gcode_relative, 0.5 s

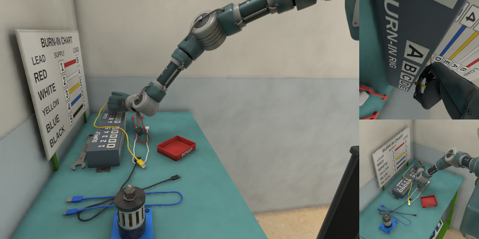R 618 -532 900, 1 -95 -30, 100 -2 7, 0, tips 18 36 106, 19 55 108, 7 46 63, -10 43 55, -22 42 51. Base. Camera 526 333 1194, -18 -90 -39, -98 18 4

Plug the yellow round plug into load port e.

G91 G1 X-0.4 Y0.4 Z-4.0 A2.6 B-0.2 C0.0 S0.5
M100 (thumb) 0.0 1.6 -1.0
M100 (index) 0.2 -1.0 -1.0
